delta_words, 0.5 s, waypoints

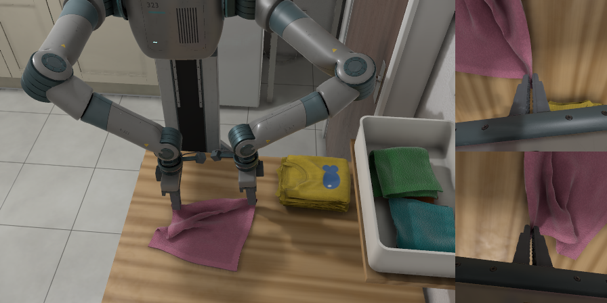R -165 1148 839, 0 100 -3, -3 -3 -100, 5. L 63 1144 854, 11 99 0, 3 0 100, 6. Base. Camera 1184, -1 74 68, 100 1 0

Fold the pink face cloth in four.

R left 42 up 72 near 39 tipaway 3 ccw 2 close 3 L left 40 up 62 near 51 tipaway 1 ccw 2 tipleft 7 open 1 B500500500
